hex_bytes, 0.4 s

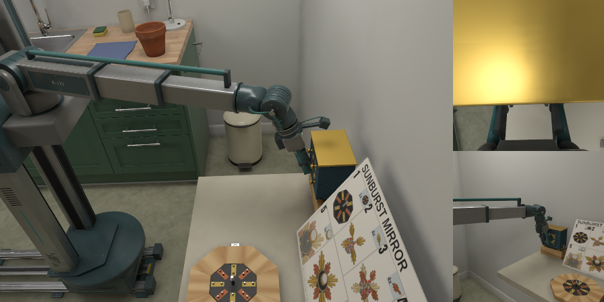R 167 685 771, 37 93 -2, -5 0 -100, 34. Camera 1619, -6 62 78, 100 9 0

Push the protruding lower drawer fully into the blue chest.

65B84B6808008008007C6
